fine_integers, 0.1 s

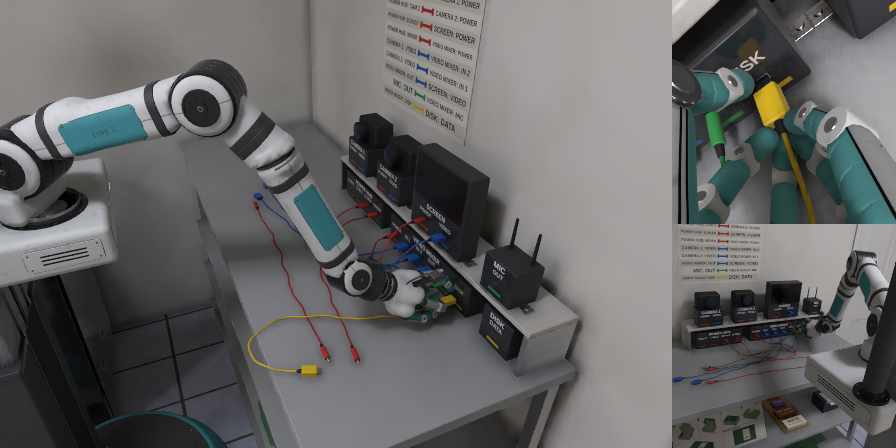R 769 -269 38, 83 -4 -55, -55 1 -83, 28, tips 0 -44 147, 12 -3 148, 6 9 148, -6 9 148, -12 -3 148. Base. Camera 239 -921 755, 34 77 -53, 91 -41 0
76876,-26879,3763,-16081,16606,-8990,2803,0,-4445,14688,1218,-294,14831,650,864,14832,-612,888,14814,-1181,-267,14811,0,0,0

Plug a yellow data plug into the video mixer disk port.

77319,-26835,3748,-16086,16607,-8988,1301,0,-4441,14690,-182,77,14040,399,706,14608,-435,658,14680,207,90,14028,-6,-17,0
